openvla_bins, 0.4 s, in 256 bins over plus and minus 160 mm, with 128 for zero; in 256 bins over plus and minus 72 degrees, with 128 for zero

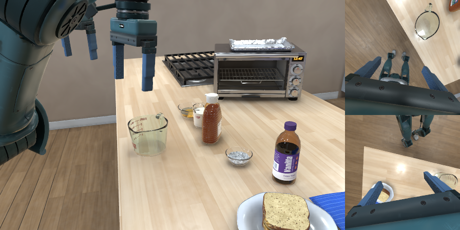R -85 -76 619, -5 94 33, -60 -29 75, 110. L -277 -184 882, 4 92 39, 81 20 -55, 110. Camera 527, -4 -92 -39

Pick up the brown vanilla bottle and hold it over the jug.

155 148 146 124 170 166 255 150 135 117 130 156 140 154
